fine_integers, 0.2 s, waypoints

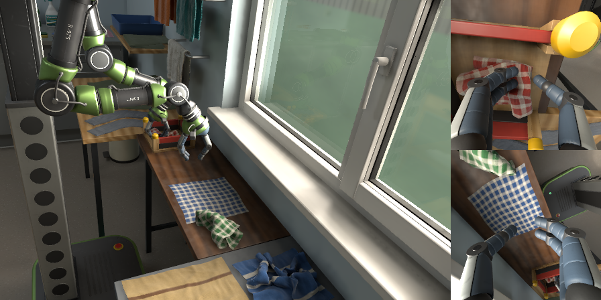R 367 -255 202, 0 0 -100, -92 38 0, 28, tips 0 -23 145, 12 22 147, -12 22 146. L 367 205 44, 0 -1 -100, -100 0 0, 25, tips 0 21 145, 12 -20 147, -12 -20 147. Base. Camera -38 -1247 822, 41 77 -48, 90 -42 10
36723,-25462,20250,-17440,26093,23,2845,0,-2324,14548,1151,2237,14667,-1152,2224,14647,36710,20514,4387,22152,-22214,82,2455,0,2137,14536,1151,-2029,14658,-1152,-2027,14652,0,0,0

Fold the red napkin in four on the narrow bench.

36712,-25462,20258,-17438,26089,32,2895,0,-2352,14554,1151,2274,14694,-1151,2267,14700,36807,20511,3731,22157,-22219,72,2461,0,2115,14532,1152,-2092,14653,-1151,-2042,14649,-4,1,3
